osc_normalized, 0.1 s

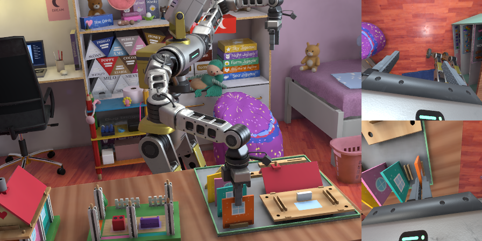R 446 -577 897, 0 0 -100, 51 -86 0, 5. L 363 420 1151, 0 0 -100, 0 -100 0, 110. Base. Camera 751 -1679 1608, -37 86 -36, 93 37 -6

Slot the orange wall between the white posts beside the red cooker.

[-0.001, 0.001, 0.055, 0.000, 0.000, 0.000, 1.00, 0.000, 0.000, 0.000, 0.000, 0.000, 0.000, -1.00, 0.000, 0.000, 0.000]
